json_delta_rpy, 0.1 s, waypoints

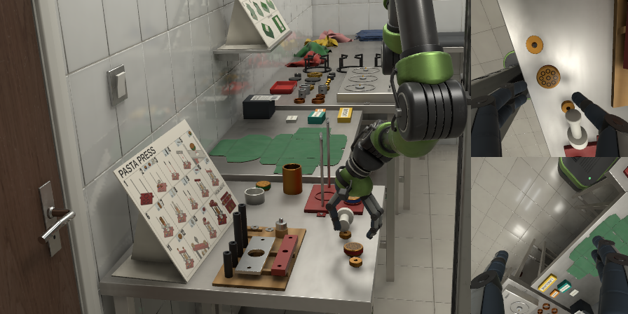R 65 -679 1110, 0 0 -100, 70 71 0, 126, tips 0 -75 146, 12 74 147, -12 74 147. L 177 102 840, -1 0 -100, 95 -30 -1, 69, tips 0 44 145, 12 -43 146, -12 -43 146. Base. Camera 37 1556 1522, 26 -91 -32, -96 -26 -7

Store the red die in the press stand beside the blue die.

{"right": {"position": {"x": 0.6, "y": -1.1, "z": -0.4}, "rotation": {"roll": 0.1, "pitch": 0.0, "yaw": 0.0}, "middle": {"middle_x": 0.0, "middle_y": -0.1, "middle_z": 0.0}}, "left": {"position": {"x": -0.9, "y": 16.1, "z": -4.5}, "rotation": {"roll": 0.0, "pitch": -0.5, "yaw": -1.8}, "thumb": {"thumb_x": 0.0, "thumb_y": 0.2, "thumb_z": 0.0}, "index": {"index_x": 0.0, "index_y": 0.1, "index_z": 0.0}, "middle": {"middle_x": 0.0, "middle_y": -0.3, "middle_z": 0.0}}, "base": {"forward": -0.4, "left": -0.1, "turn_left": 0.0}}
